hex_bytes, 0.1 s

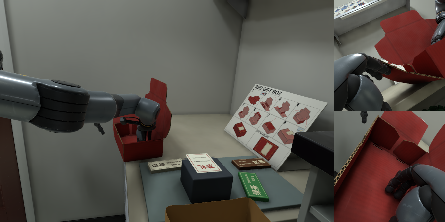R -84 396 815, 0 100 1, -15 -1 99, 64, tips 17 6 123, 27 86 125, 6 86 124, -16 87 121. L -278 385 1046, 77 62 -16, -63 78 0, 96, tips 16 13 122, 29 -104 124, 6 -108 124, -18 -107 121. Base. Camera 1275, 1 27 96, 100 -5 0

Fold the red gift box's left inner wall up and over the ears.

8008008008008008005AC8008008008008008008008008008008008008627907D576C8507E6000800800800800800800800800800800800800800800800
